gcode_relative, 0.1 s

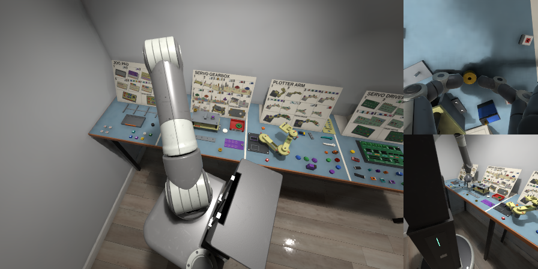R 379 -420 13, 5 -1 -100, 97 -22 5, 24, tips 0 -25 158, 30 125 157, 0 22 160, -30 123 158. Base. Head -64 56. Camera -29 92 873, 25 -50 -83, -90 -44 0

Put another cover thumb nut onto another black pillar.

G91 G1 X0.0 Y0.0 Z0.0 A0.0 B0.0 C0.0 S16.7
M100 (thumb) 0.0 1.4 0.1
M100 (middle) 0.0 -1.0 0.0
